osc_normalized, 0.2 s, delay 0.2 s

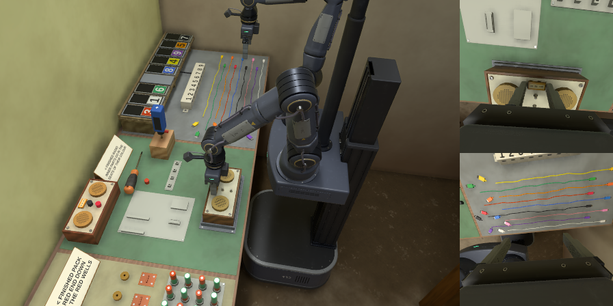R 323 -306 1093, 0 0 -100, 0 -100 0, 110. L 343 308 906, 0 0 -100, 2 -100 0, 42. Base. Camera 177 1069 1890, 10 -68 -72, -99 -17 2

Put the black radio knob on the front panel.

[0.000, 0.000, 0.000, 0.000, 0.000, 0.000, -1.00, 0.055, -0.169, 0.058, 0.000, 0.000, 0.000, 0.24, 0.000, 0.000, 0.000]
